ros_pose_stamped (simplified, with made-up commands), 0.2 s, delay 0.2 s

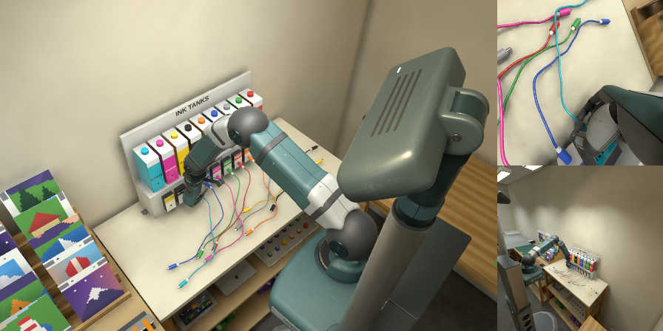R 629 -21 41, 22 -60 -77, 7 80 -60, 0, tips 17 37 106, 19 52 108, 6 44 67. Base. Camera -111 531 1197, 46 -50 -74, -73 -68 1
pose: {position: {x: 0.6286, y: -0.0206, z: 0.0414}, orientation: {x: 0.000, y: 0.942, z: -0.317, w: 0.115}}
gripper: {position: 0.0000}
thumb: {thumb_x: 0.0175, thumb_y: 0.0368, thumb_z: 0.1064}
index: {index_x: 0.0189, index_y: 0.0525, index_z: 0.1083}
middle: {middle_x: 0.0063, middle_y: 0.0441, middle_z: 0.0666}
base: {forward: 0.0000, left: 0.0000, turn_left: 0.000}

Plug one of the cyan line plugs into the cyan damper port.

pose: {position: {x: 0.6322, y: -0.0207, z: 0.0425}, orientation: {x: 0.000, y: 0.941, z: -0.317, w: 0.115}}
thumb: {thumb_x: 0.0186, thumb_y: 0.0475, thumb_z: 0.1009}
index: {index_x: 0.0209, index_y: 0.0429, index_z: 0.1023}
middle: {middle_x: 0.0063, middle_y: 0.0441, middle_z: 0.0645}
